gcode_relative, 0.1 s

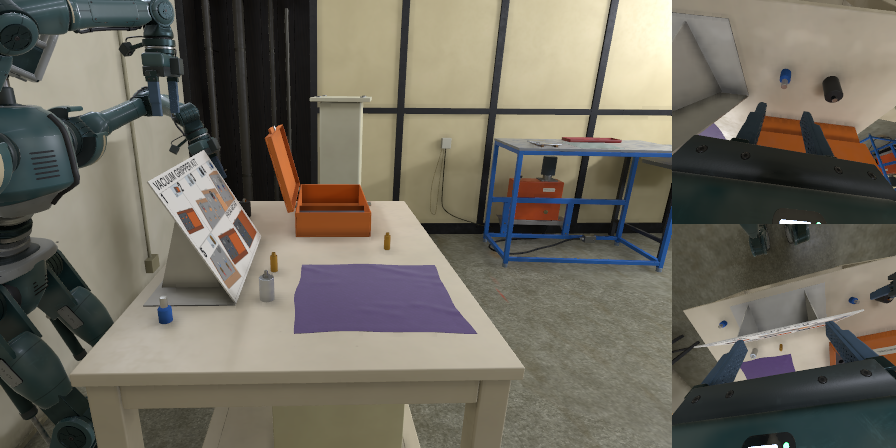R 415 -32 385, 0 0 -100, 0 100 0, 110. L 457 259 163, 42 -6 -91, 14 99 0, 48. Base. Camera 778 -1089 441, 4 95 -31, 100 -3 1

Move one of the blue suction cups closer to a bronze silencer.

T2 G91 G1 X5.4 Y-0.2 Z-15.6 A-0.1 B0.0 C-1.0 S41.4
